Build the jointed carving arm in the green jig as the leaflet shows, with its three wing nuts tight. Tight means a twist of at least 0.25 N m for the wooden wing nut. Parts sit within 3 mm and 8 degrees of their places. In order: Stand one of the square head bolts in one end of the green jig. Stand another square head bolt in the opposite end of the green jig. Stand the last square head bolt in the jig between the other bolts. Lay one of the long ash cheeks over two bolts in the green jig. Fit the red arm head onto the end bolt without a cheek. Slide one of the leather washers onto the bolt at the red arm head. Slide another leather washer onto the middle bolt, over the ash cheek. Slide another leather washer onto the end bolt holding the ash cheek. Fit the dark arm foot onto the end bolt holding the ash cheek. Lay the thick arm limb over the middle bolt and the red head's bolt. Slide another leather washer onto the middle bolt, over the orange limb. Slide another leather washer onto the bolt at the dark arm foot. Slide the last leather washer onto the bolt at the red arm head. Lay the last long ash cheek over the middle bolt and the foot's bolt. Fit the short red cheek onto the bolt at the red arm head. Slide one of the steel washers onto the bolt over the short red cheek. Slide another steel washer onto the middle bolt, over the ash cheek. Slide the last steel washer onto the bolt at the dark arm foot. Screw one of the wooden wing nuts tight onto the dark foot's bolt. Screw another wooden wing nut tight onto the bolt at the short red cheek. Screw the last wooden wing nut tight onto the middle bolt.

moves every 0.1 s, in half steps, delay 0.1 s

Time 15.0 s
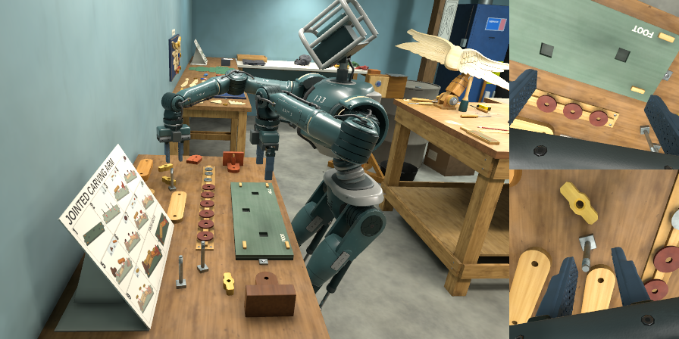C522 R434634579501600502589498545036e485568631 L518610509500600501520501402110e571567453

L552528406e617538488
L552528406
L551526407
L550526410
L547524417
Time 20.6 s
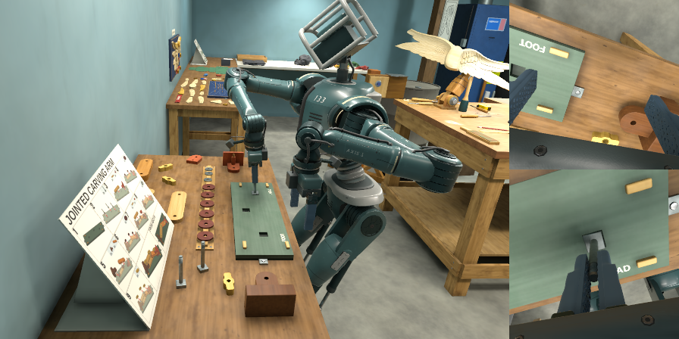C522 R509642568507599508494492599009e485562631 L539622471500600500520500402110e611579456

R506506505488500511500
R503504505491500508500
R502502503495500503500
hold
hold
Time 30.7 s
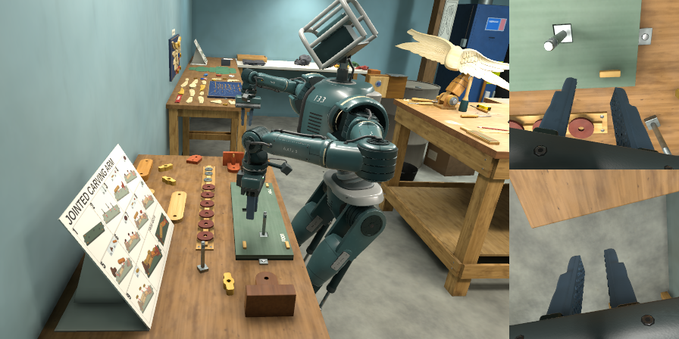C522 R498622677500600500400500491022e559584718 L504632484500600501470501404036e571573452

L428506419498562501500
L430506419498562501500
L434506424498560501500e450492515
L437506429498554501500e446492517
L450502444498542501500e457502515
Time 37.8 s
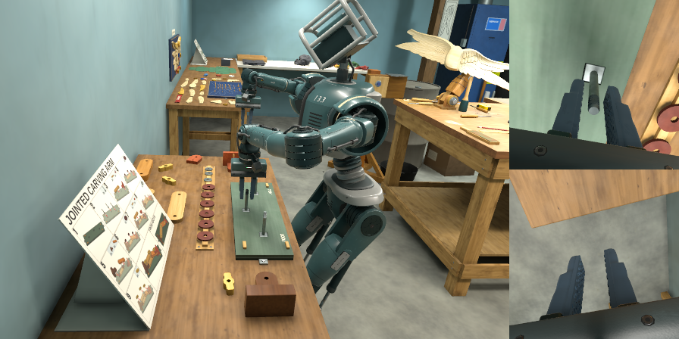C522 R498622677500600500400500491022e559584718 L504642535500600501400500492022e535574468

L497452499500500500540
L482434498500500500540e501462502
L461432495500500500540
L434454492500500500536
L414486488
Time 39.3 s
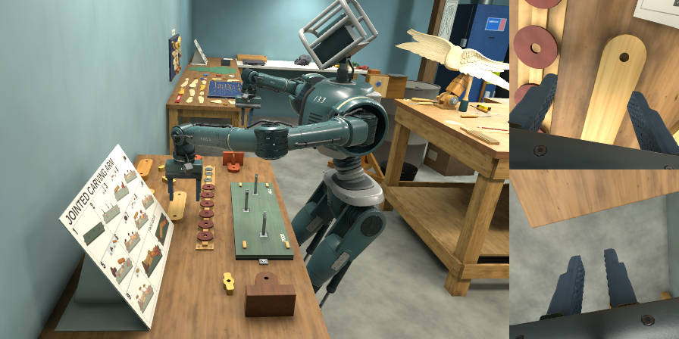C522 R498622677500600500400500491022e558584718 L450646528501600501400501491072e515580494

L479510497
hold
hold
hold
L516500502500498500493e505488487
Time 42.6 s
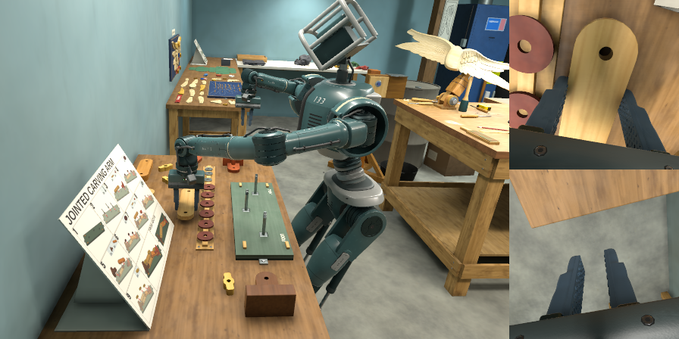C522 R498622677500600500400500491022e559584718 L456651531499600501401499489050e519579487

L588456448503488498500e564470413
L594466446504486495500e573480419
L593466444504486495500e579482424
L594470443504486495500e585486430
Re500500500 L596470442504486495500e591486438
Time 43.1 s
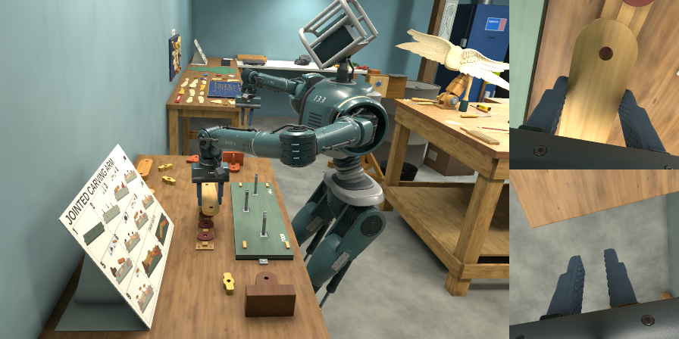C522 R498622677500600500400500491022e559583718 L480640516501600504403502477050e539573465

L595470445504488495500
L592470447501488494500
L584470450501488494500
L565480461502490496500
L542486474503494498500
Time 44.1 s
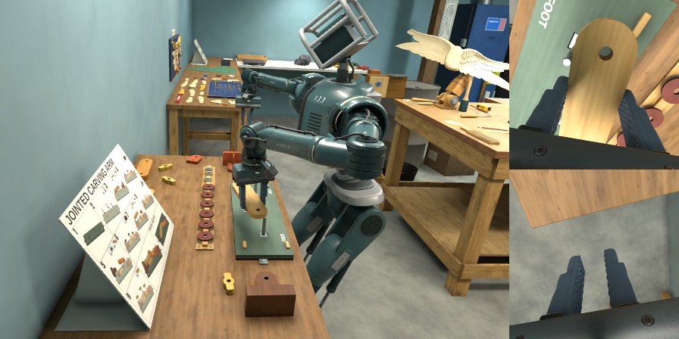C522 R498622677500600500400500491022e559584718 L508631500504600507407507465050e567572453

L508502512500498500500
L517502525
L520502533
L519502531
L515504526
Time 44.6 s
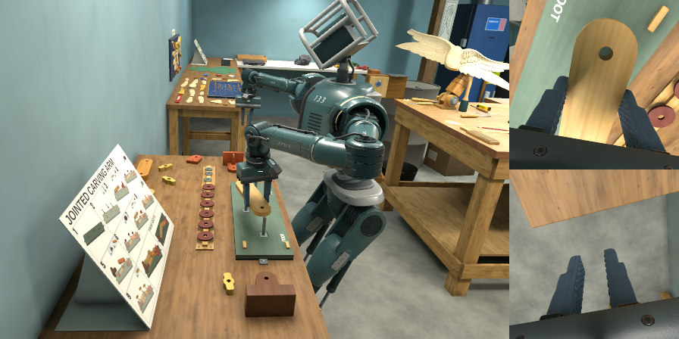C522 R498622677500600500400500491022e559584718 L512631506504600507407506464050e566572453

L512504518
L508504512
L505506507
L501512502
L500516500
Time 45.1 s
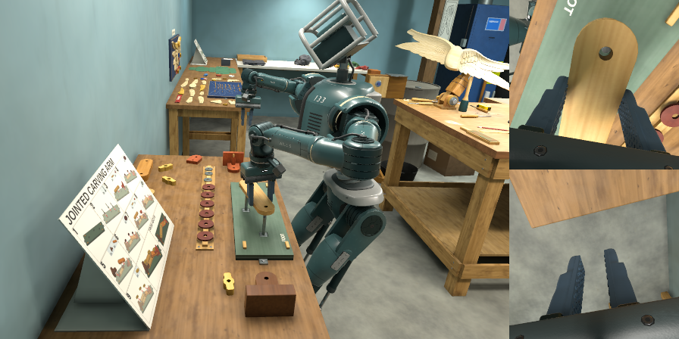C522 R498622677500600500400500491022e559584718 L514633509504600507407507464050e566573453

L500518500
L500516500
hold
hold
hold
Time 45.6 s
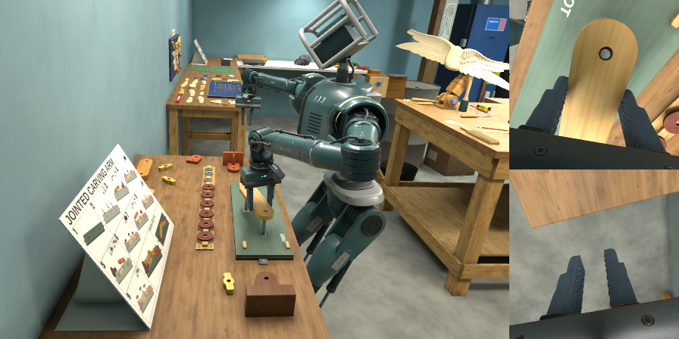C522 R498622677500600500400500491022e559584718 L514636509504600507407507464050e565574453

L499500498
L499502498
L499508498
L499514498
L500518500
L500518500498498501500
L501520502493500507500e495498503
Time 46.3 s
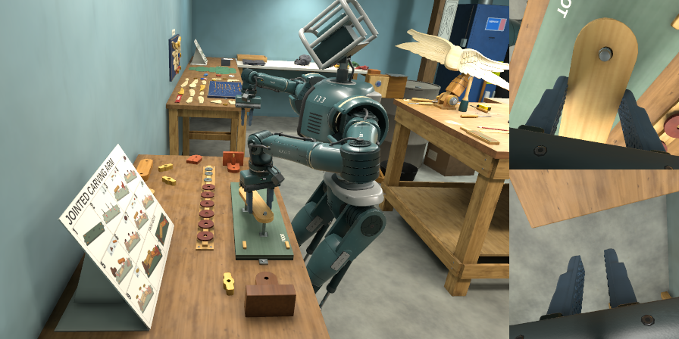C522 R498622677500600500400500491022e559584718 L514640509504600507407506464050e565575453

L502526503488502511500
L501538502491500508500
L500550500497500502500
L500546500
L500532500
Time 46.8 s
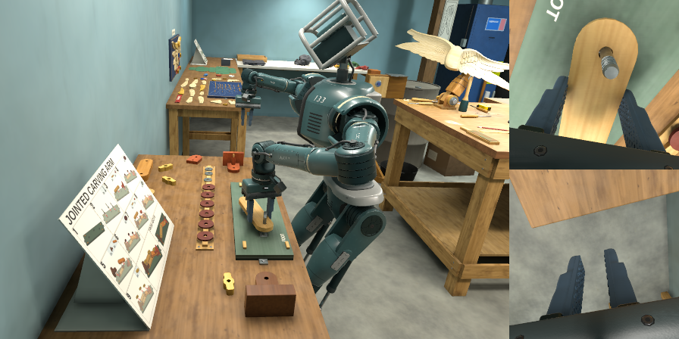C522 R498622677500600500400500491022e559584718 L514650509499600501407499464050e562578454

L500516500
hold
L500500500
hold
R499500498500498500516 L500500500500500500514
R495506489500486500500
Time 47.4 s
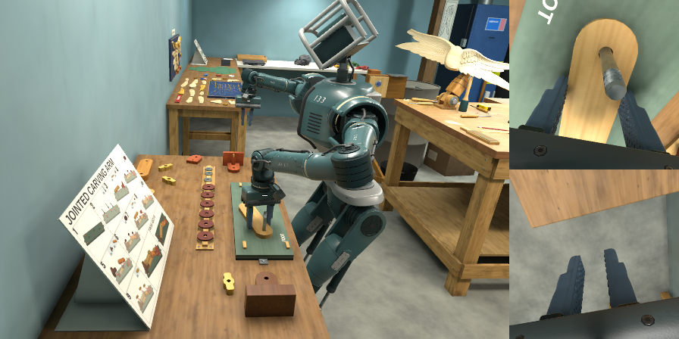C522 R498622677500600500400500491022e558584718 L514653509499600501407499464050e562578454

R490512478502470499500 L500496500
R485518467502454499500 L500474500
R482522459500442500500 L500446500
R481524455500438500500 L500424500
R481524455500438500500 L502412496
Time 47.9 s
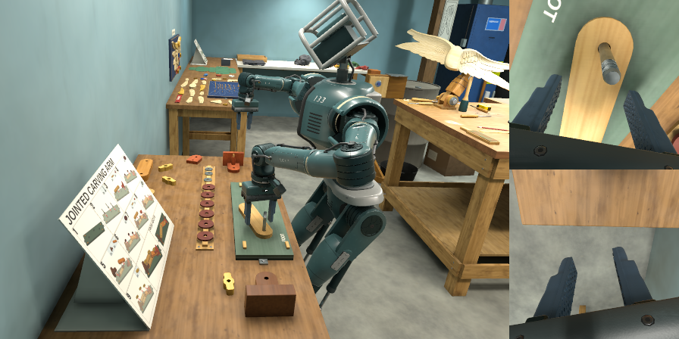C522 R494626669501600500411501454038e549579718 L514645509499600500407499464064e564575454

R480524456500438500500 L516422474502506499500
R480524456500438500500 L534440448502514499500
R481524455500438500500 L549458426499518498500
R481524455500438500500 L555472417499520498500
R481524455500438500500e447480478 L557480413499522498500
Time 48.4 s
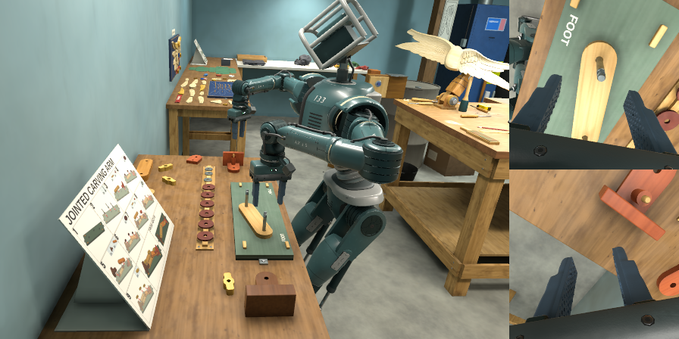C522 R489633657501600500452501413038e535574714 L522628497499600500403499474064e585574451

R480522456500440500500e444476475 L558480412499522498500
R481522457500442500500 L556480416499522498500
R484522462500446500500 L551482422499520498500e582524521
R488516472500458500500 L539486440499516498500
R492508481500474500500 L525492461500510500500
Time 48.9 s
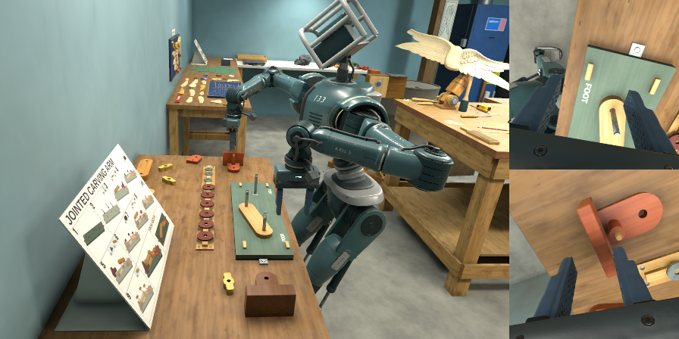C522 R484639646502600501503501400038e522570707 L537623474500600500400500493064e609579455

R496504491500488500500 L511496480
hold
L500500500499500498500
hold
R496502501500500500488
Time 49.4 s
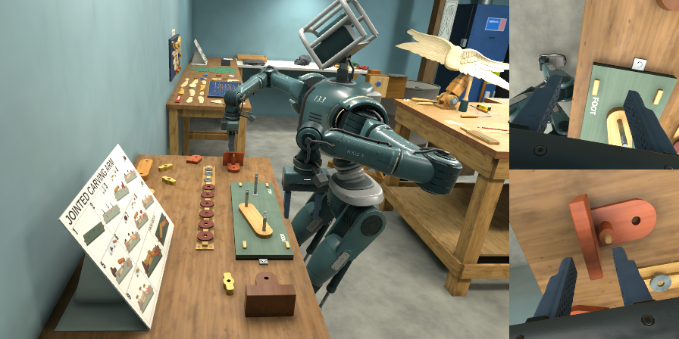C522 R484640644502600501512501401038e520569707 L539622471500600500400500496064e611580456

R482510502
R473522504
R479534502
R491542501
R498540501
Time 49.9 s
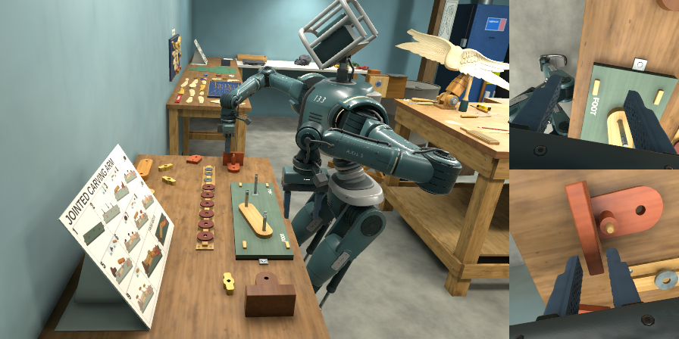C522 R479647645502600501512501401026e517571705 L539622471500600500400500496064e611579456

R502530499
R500516500
hold
hold
R502500499500500500474
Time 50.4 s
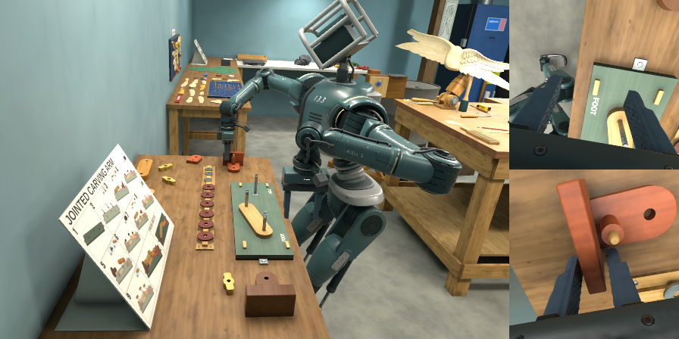C522 R479651645502600501512501401026e517572704 L539622471500600500400500496064e611579456

hold
R500500500
hold
R500496500
R502478496
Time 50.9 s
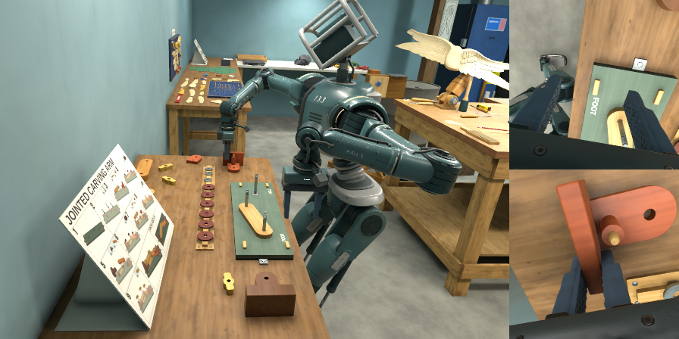C522 R479651645502600501512501401016e517572704 L539622471500600500400500496064e611579456

R508458487e504482502
R525454459499502498500
R541458429498502497500
R551462415
R552466414498500497500
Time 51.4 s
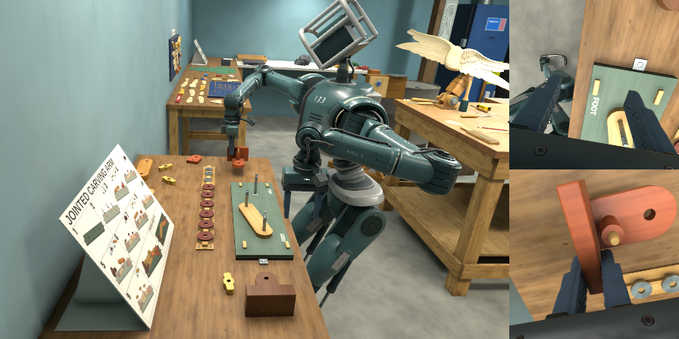C522 R487640631503600501511500401016e511567700 L539622471500600500400500496064e611580456

R552466414495502496500e453474452
R551466415495502496500e453468445
R552466414497500495500e451468434
R551466415497500495500e453472428
R549466419e458472427
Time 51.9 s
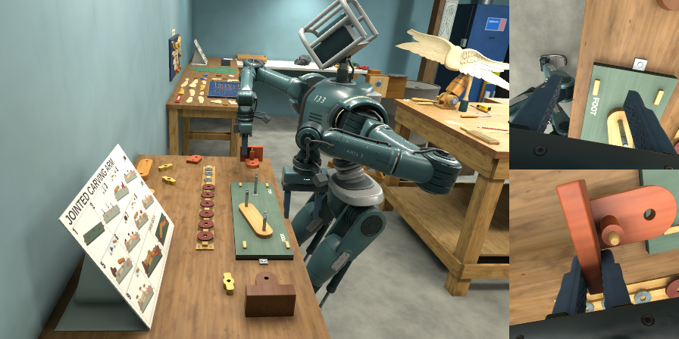C522 R501631608505600498510497400016e498559683 L539622471500600500400500496064e611580456

R544468426496502498500e467472430
R534476443
R522486461498500497500
R509494482
R502498496
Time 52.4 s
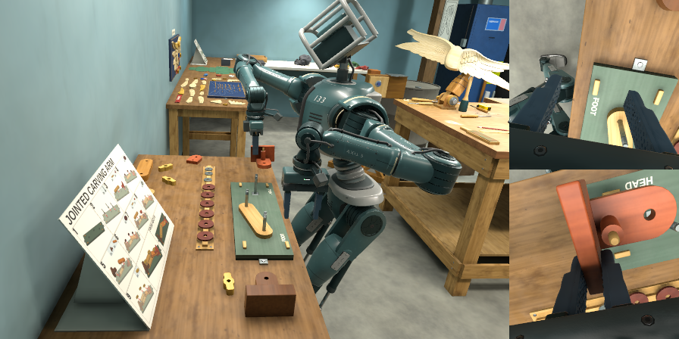C522 R509625595507600496509496400016e492554669 L539622471500600500400500496064e611580456

hold
hold
R490500485
R480502470
R474504462
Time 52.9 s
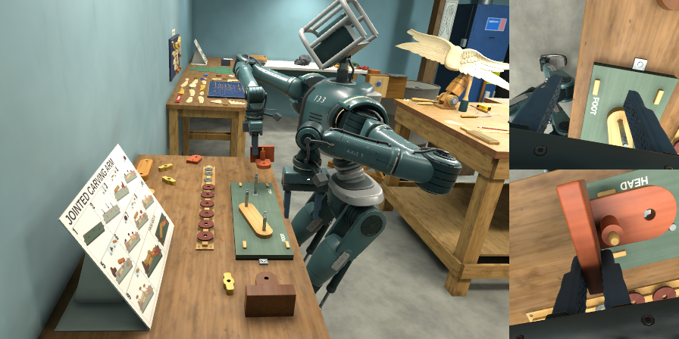C522 R507626592507600496509496400016e491555666 L539622471500600500400500496064e611580456

R474504462
R480504470
R485506479
R488508486
R494508492
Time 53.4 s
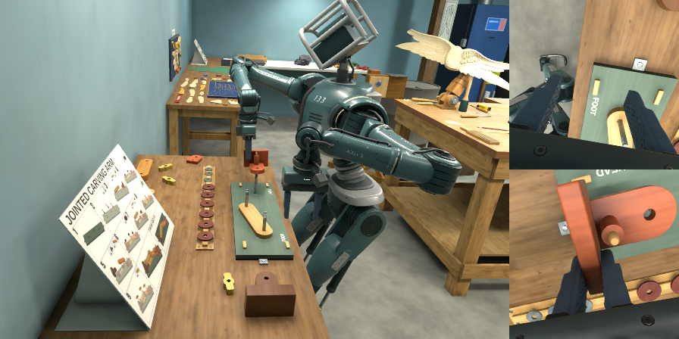C522 R501628584507600496509496400016e488556659 L539622471500600500400500496064e611580456

R499512498
R501516502
R501512502
hold
R500500500
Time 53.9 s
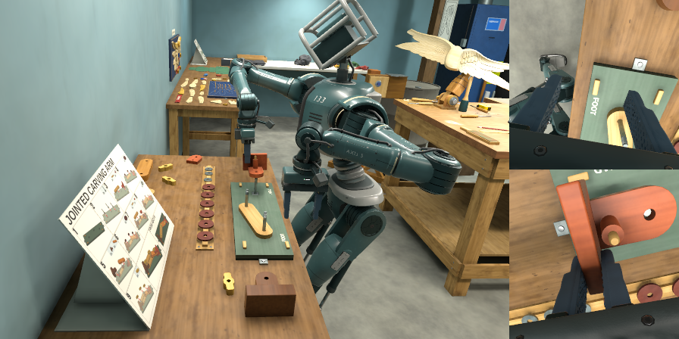C522 R501630584507600496509496400016e488558659 L539622471500600500400500496064e611580456

hold
R500500500
R498508501
R498514501
R498518501
R500518500
R503518498507502503500
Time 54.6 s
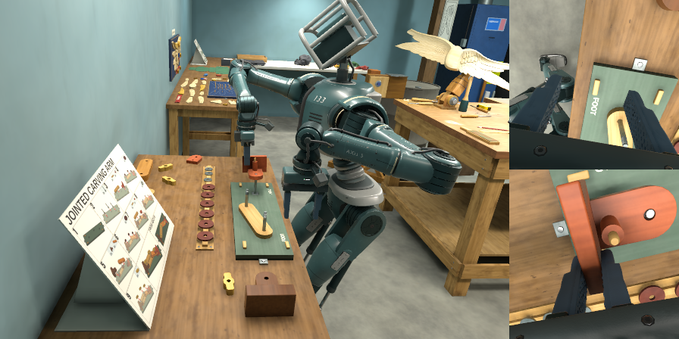C522 R501634584507600496509496400016e487560658 L539622471500600500400500496064e611580456

R505520497512502507500e494492463
R505534497509502506500e494500466
R502544499
R501540502
R500526500
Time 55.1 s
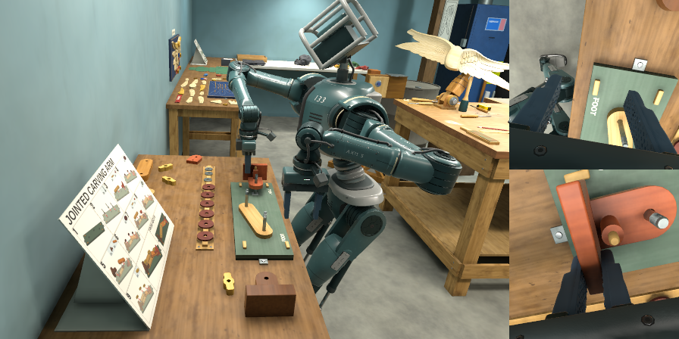C522 R502642584503600502508502400016e486562652 L539622471500600500400500496064e611580456

R499512498
R499506498500498500500
R499502498500496500500
R499502498501496502500
R500502500499498503500
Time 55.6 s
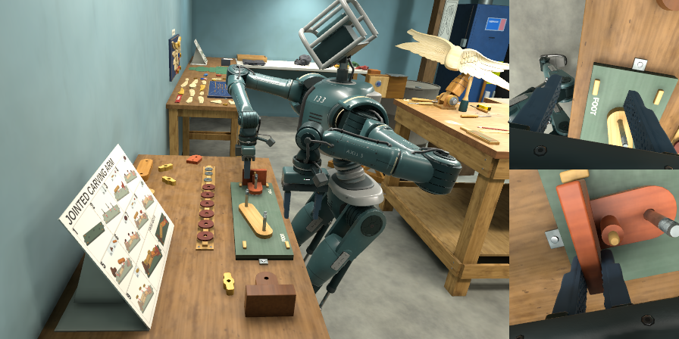C522 R502645584503600502509502400016e485563651 L539622471500600500400500496064e611580456

R501502502498500504500
R501504502499502503500
R502508499499502503500
R502506499
hold
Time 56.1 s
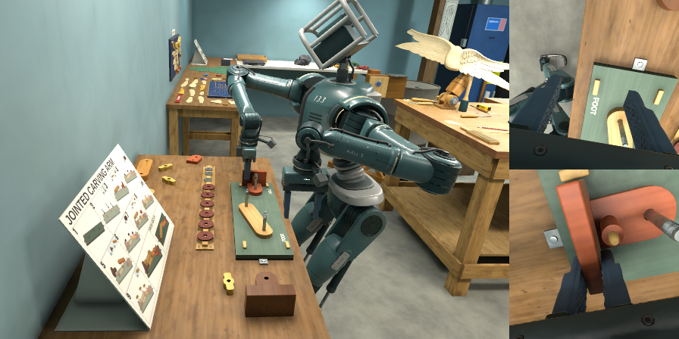C522 R502647584500600502509502400016e485564651 L539622471500600500400500496064e611580456

hold
R500500500500500500510 L484504523
R500496500 L467506547
R500474500 L451508570
R499446506500502500500 L443508583500498500500
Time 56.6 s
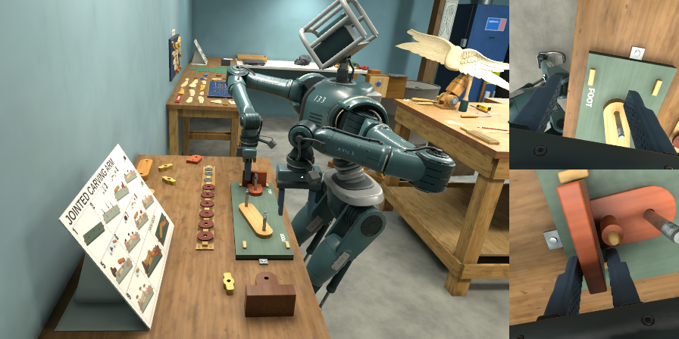C522 R502644584500600501509501400026e485562651 L533623480500600500400500496064e602577453

R495430525501510502500 L438510590
R490432546501522502500 L438510590
R483454574500538500500e531472588 L438510590
R478478600500550500500e544486611 L438510590501498502500e378476513
R476488611500554500500e554500618 L438510590e382476525
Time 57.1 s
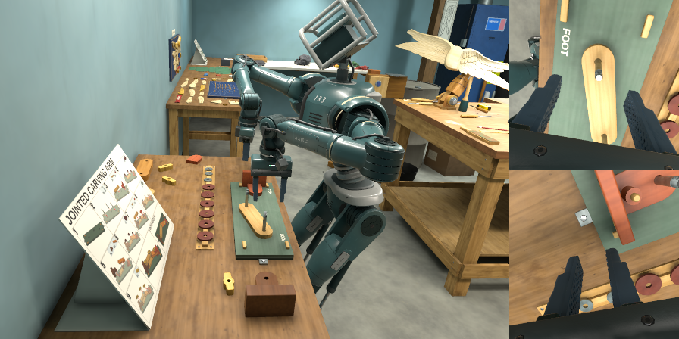C522 R498630599500600502482501402026e493555671 L516626504501600500400501495064e570571452

R476488611500554500500e563510614 L438508590499498503500
R475488609500554500500e573518610 L438510590
R475488609500554500500e581524602 L437510589
R478488609500554500500e589530595 L439510588501498502500
R483488611500554500500e595538586 L440510589
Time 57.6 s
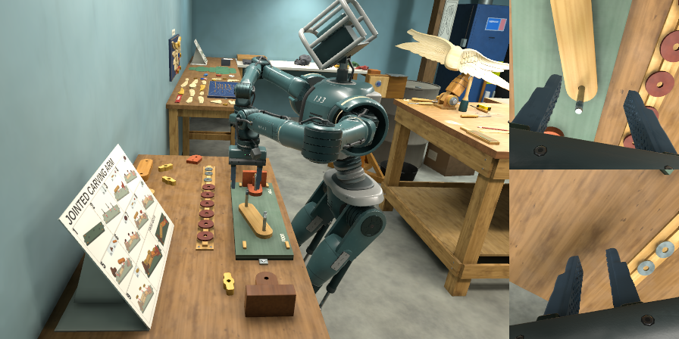C522 R492627629500600500436500423026e514560700 L499629529500600500400500493064e539568466

R494488613500554500500e600544572 L438510590
R504488613501554502500 L438510590
R512488613501554502500 L440510589501498502500
R518488611500554500500 L440510589
R520488607502554499500 L439518588
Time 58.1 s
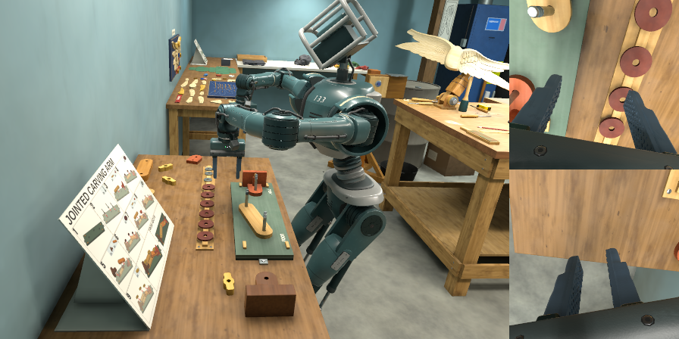C522 R494624659500600499407500464026e543576716 L482632553500600500400500492064e518569488

R520490600502550499500 L441528584500498500500e454512589
R515492579502538499500 L447544575
R510494554503524501500 L455554562
R504496527503512501500e516518499 L468550541501500502500
L480536523
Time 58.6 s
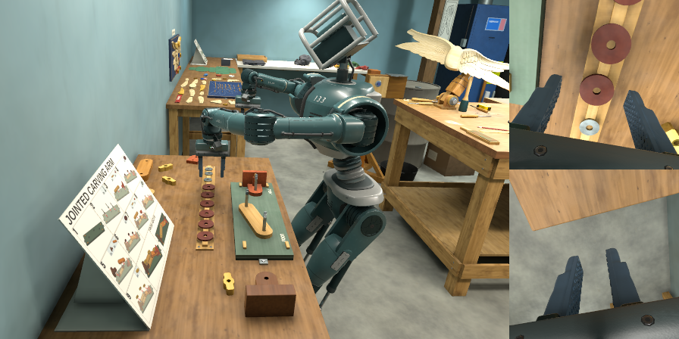C522 R498622677500600500400500494026e558586718 L469643572501600500400501490064e509576509

L491520511
hold
hold
hold
R500500500
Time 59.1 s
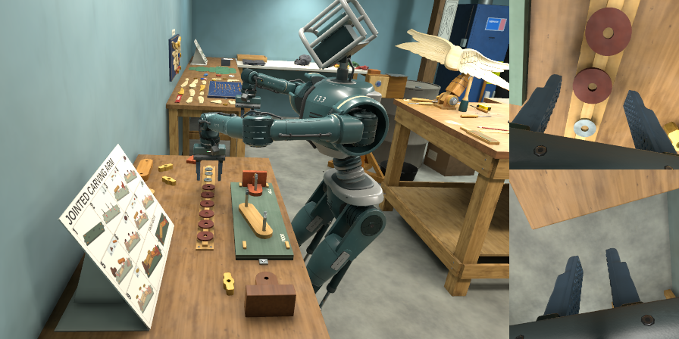C522 R498622677500600500400500494026e558586718 L468645573500600501400500491064e508577511

L498502501
L498520511
L498540518500500500494
L498546516
L500536507
L500520500
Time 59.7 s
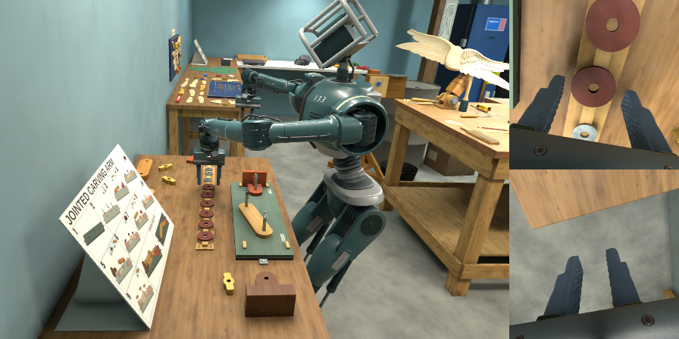C522 R498622677500600500400500494026e558586718 L468653576500600501400500490058e508582515

hold
hold
L501500502500500500460
L500500500500500500460
L500500500500500500460
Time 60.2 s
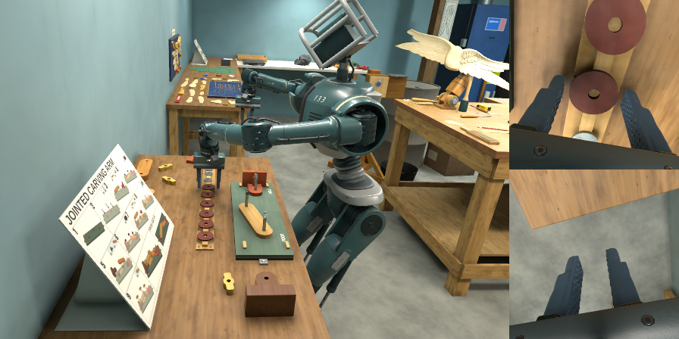C522 R498622677500600500400500494026e558586718 L468655576500600501400500491049e508583515

L500500500500500500490
L500496500500500500490
L503480501500500500490
L509458499500500500490
L531444496497500499500e500460483
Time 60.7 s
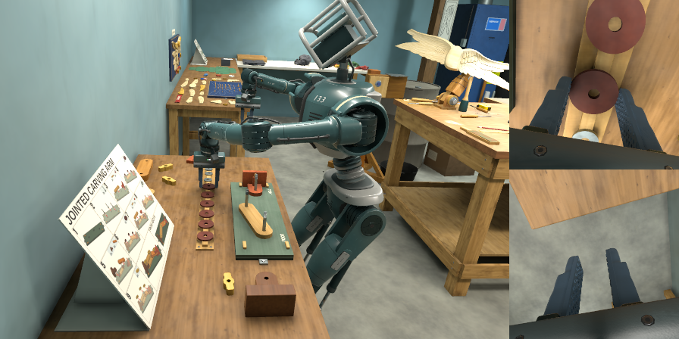C522 R498622677500600500400500494026e558586718 L468652576500600501400500491046e508581514

L554438494494500499500
L569436494494500499500
L575436493494500499500
L576440491494500499500
L579450492493500497500e509460482
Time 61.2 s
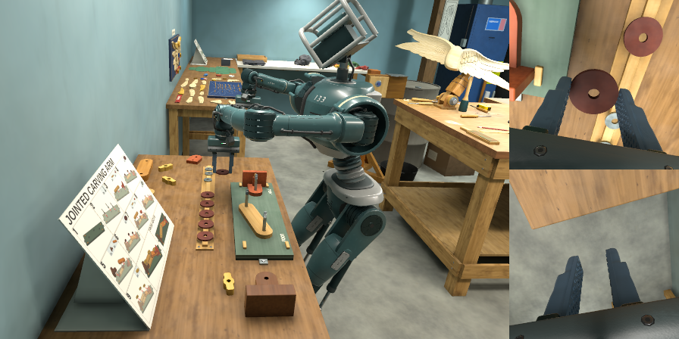C522 R498622677500600500400500494026e558586718 L484635575499600496400499491046e510569506

L582472493493500497500
L579496492493500497500
L560510493
L538512496496500498500
L519508499
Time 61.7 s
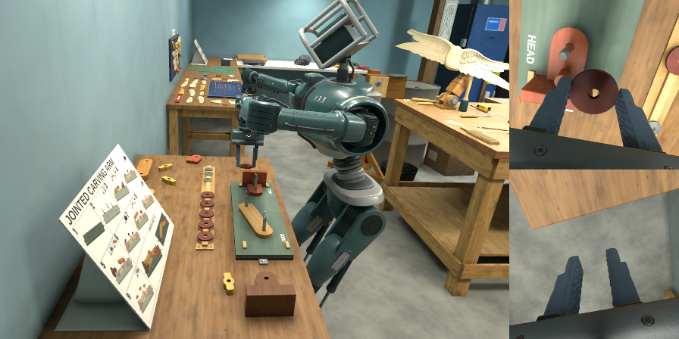C522 R498622677500600500400500494026e558587718 L503631573501600492400500491046e511566504

L506504501
hold
hold
L513502491
L524504481
